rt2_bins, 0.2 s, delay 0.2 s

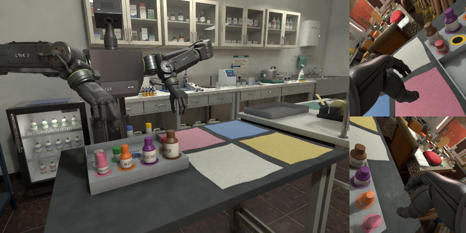R 570 -220 190, 0 1 -100, 91 42 0, 41, tips 12 12 105, 20 66 105, 5 66 105, -9 34 56, -18 33 50. L 412 135 147, 0 0 -100, -100 0 0, 42, tips 12 -12 104, 20 -67 105, 5 -67 105, -9 -33 56, -18 -33 50. Base. Camera 1075 -366 327, -78 57 -23, 60 80 -4

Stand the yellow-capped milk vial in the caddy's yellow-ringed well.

0 127 128 129 128 128 128 127 128 128 128 128 128 128 128 128 128 128 128 128 128 128 128 127 128 128 128 128 128 122 128 128 128 128 128 128 128 128 128 128 128 128 128 128 128 100 128 119
